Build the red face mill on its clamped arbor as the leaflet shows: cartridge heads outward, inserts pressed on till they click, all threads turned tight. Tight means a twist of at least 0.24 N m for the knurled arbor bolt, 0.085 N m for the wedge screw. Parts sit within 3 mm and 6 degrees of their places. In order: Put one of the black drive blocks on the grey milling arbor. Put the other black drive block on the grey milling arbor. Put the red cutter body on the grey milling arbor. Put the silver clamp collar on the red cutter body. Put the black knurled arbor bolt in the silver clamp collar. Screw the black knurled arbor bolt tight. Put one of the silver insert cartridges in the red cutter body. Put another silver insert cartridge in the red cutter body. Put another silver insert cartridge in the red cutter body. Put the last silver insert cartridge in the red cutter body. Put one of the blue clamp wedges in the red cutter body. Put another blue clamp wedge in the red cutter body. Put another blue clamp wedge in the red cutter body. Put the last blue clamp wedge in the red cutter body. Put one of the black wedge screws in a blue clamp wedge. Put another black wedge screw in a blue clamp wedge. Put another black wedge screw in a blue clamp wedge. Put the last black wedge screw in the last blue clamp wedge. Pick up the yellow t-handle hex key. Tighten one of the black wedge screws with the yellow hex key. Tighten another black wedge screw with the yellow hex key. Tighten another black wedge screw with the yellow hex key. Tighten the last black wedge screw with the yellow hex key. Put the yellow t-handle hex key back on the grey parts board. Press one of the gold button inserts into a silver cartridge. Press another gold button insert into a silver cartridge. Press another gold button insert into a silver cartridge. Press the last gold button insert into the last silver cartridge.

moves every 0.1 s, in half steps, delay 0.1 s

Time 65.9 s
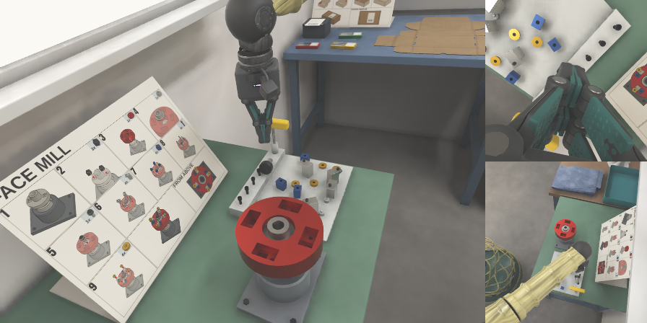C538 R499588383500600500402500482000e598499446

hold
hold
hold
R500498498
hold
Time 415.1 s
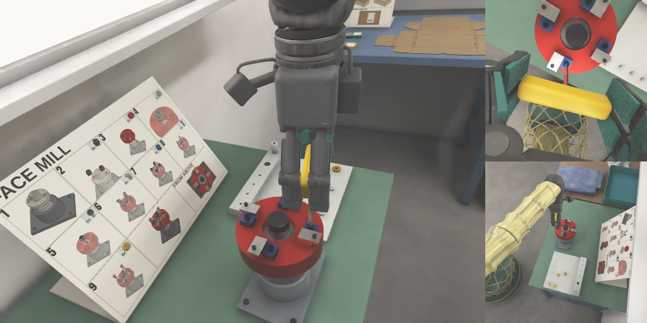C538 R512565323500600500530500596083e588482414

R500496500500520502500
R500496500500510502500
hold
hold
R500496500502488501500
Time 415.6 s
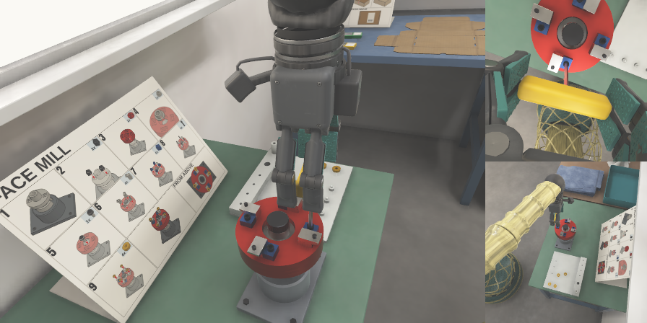C538 R512565323500600500536500593083e588480413

R500496500502476501500e496510507
R500492500500480500500
R500488502500490500500
R500468510500492500500
R500452527500486500500
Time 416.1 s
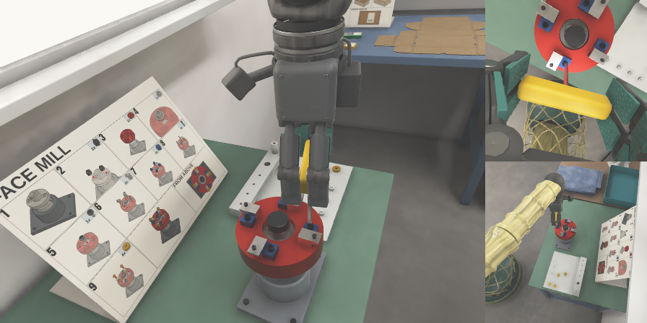C538 R512561324500600500523500597083e589481415

R496474561500474500500e520510549
R493508592500462500500e519532572
R490528609500456498500e521544581
R490528607500456498500e522544577
R493526602502456500500e525540572
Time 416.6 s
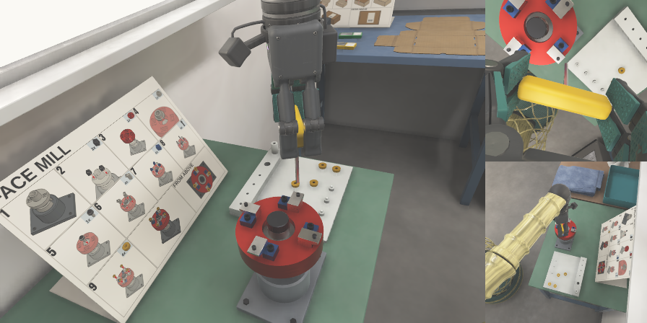C538 R509561348500600499489501599083e594489433

R493526604502456500500e526540568
R492528607500456500500e529540565
R490528607500454500500e531540563
R491526605502456500500e530540557
R493526602502456500500e531538552
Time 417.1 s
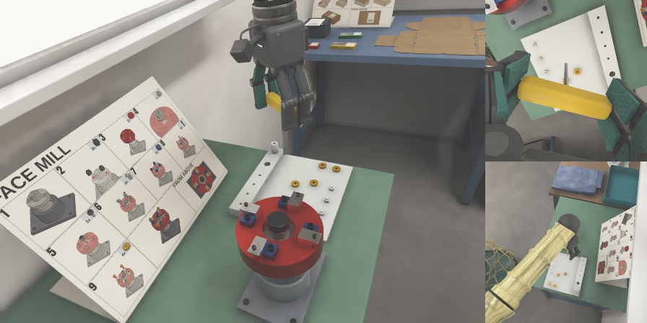C538 R507569377500600499449501586083e602500451

R491526605500456500500e532538550
R491526605500456500500e531536546
R491526605502456500500e530536542
R492528600502456500500e527534537
R492542588502462500500e522536532
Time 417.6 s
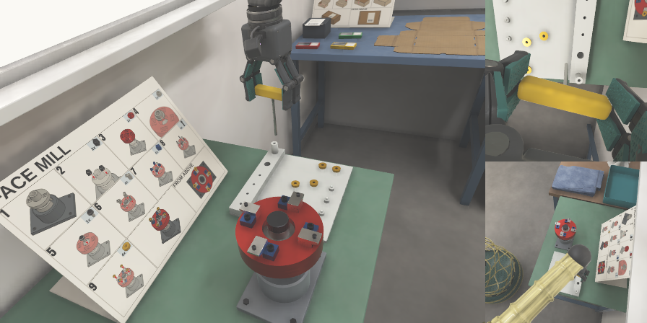C538 R504577409501600499416501554083e610510463

R493558569500470502500e514536525
R496562538500484502500e506532517
R501550512e500524508
R501528498502498500500
hold
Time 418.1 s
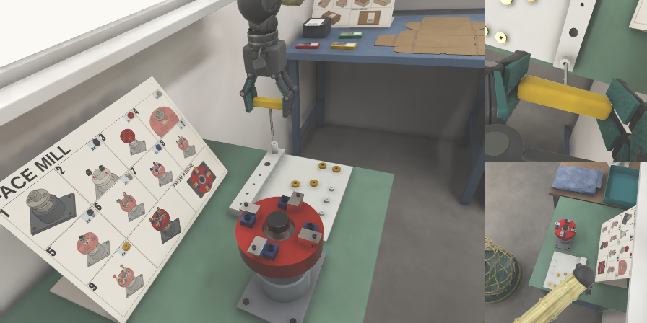C538 R503590416501600500410501544083e612518467

hold
R500500500
R500500500
hold
hold
hold
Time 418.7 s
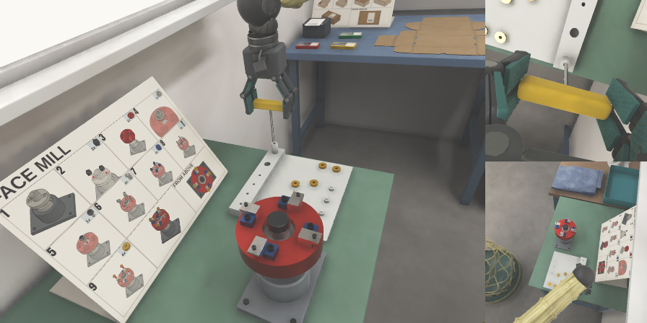C538 R503590416501600500410501544083e612518467

hold
R502502501500502500500
R503504503
R502506501
R500508500502500501500
R500510498
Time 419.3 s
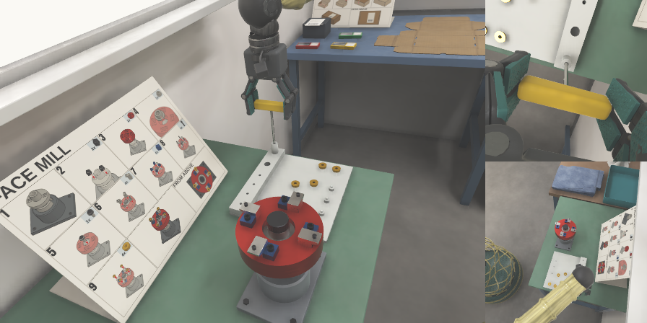C538 R504592417500600500411500545083e612518467

R500508498500500500500
R500510498
R500510500
R500510500
R500508498
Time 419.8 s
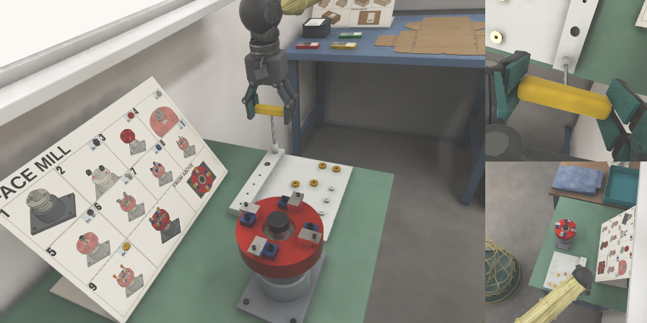C538 R504594416500600500411500545083e611519467

R500510498
R500510498
R502510500
R502510500
R500510500e499510502
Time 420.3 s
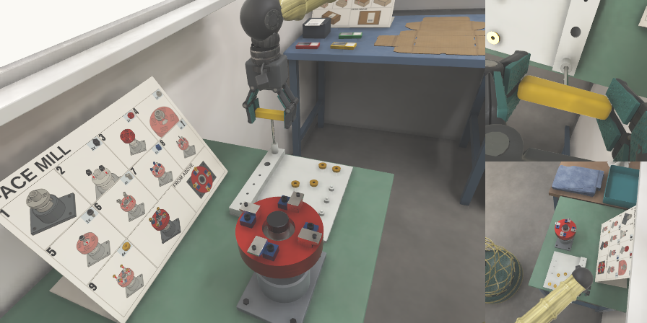C538 R504597416500600500411500545083e611520468

R500510498e499512502
R500510498
R500510498
R500508498
R500510498
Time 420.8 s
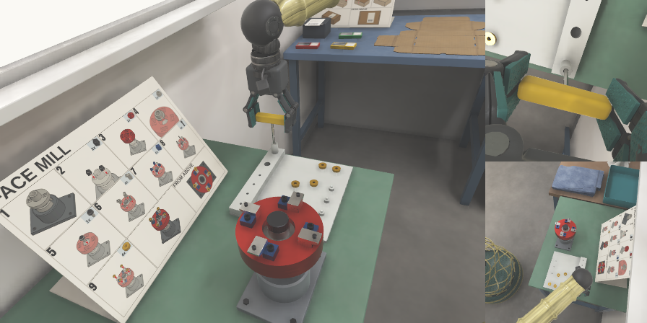C538 R504601416501600500411500545083e611522468

R500510498
R502510500
R502510500
R500510498
R500506498
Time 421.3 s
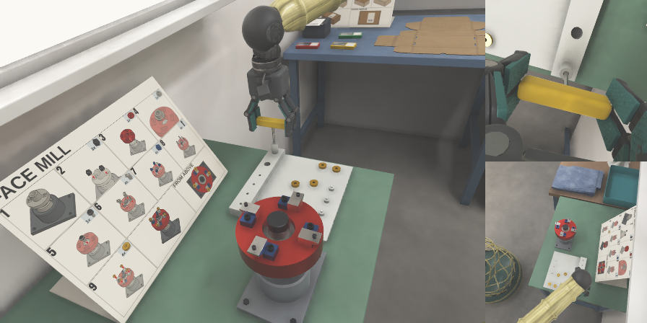C538 R504603416500600500411500545083e610523468

R500500498
hold
hold
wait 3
R500500500500500500510
hold
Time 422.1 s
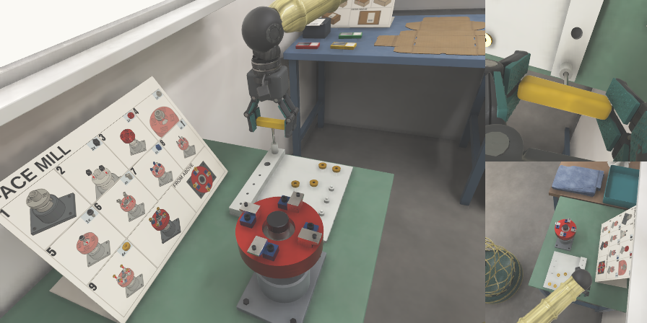C538 R504603416501600500411500545083e610523468

hold
hold
hold
hold
hold
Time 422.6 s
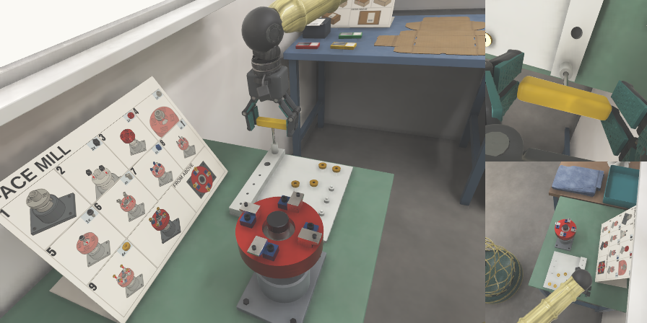C538 R504603416500600500411500545093e610523468

hold
R500466498
R501432498
R502408491500504500500e512466497
R504410481500508500477
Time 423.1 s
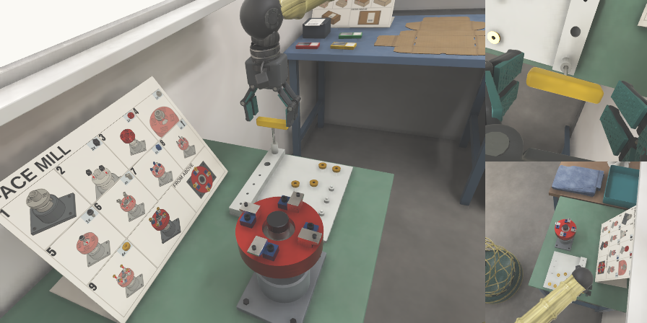C538 R504591416500600500411500546093e612517467

R507458451500522500500
R514510421500536500460e481484480
R518544408500542500471e473500480
R516556410500542500476e468506477
R516566418500540500500e465510475
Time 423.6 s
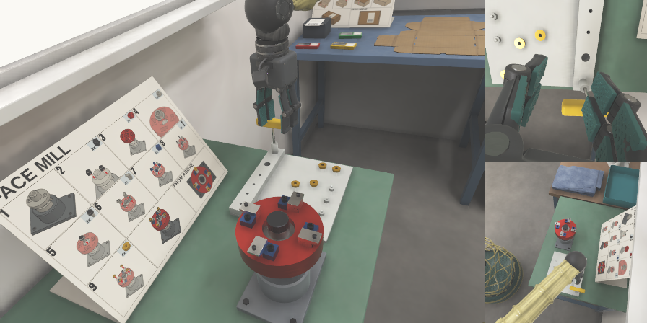C538 R508593397500600501430500571039e607513462

R514574429500534500500e466516477
R509582451498524500500e472526484
R506588472498514500500e477534491
R504576489e483534496
R501554496e490526500
